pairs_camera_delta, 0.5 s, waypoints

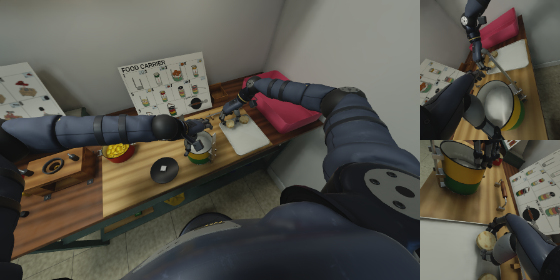R 109 -94 752, 10 66 75, -99 4 10, 40, tips 15 19 124, 24 74 125, 6 74 125, -10 41 59, -22 41 53. L -46 6 585, 3 54 84, -58 70 -42, 96, tips 15 32 110, 21 -127 110, 4 -127 111, -12 -127 108, -30 -122 87. Head -19 56. Camera 617, 0 -56 -83

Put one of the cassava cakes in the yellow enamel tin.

R: position x=-30 y=+11 z=-92 rotation rx=-1.5 ry=-5.7 rz=-9.0 grip=-14 thumb thumb_x=+2 thumb_y=+7 thumb_z=-1 index index_x=+0 index_y=-3 index_z=+0 middle middle_x=+0 middle_y=-3 middle_z=-1 ring ring_x=+1 ring_y=-1 ring_z=+1 little little_x=+1 little_y=+0 little_z=+0 | L: position x=-50 y=+41 z=-64 rotation rx=-0.4 ry=-4.6 rz=-6.9 thumb thumb_x=+0 thumb_y=+2 thumb_z=-2 index index_x=+0 index_y=-1 index_z=-1 middle middle_x=+0 middle_y=-1 middle_z=-1 ring ring_x=+0 ring_y=-2 ring_z=-2 little little_x=+0 little_y=-2 little_z=-2
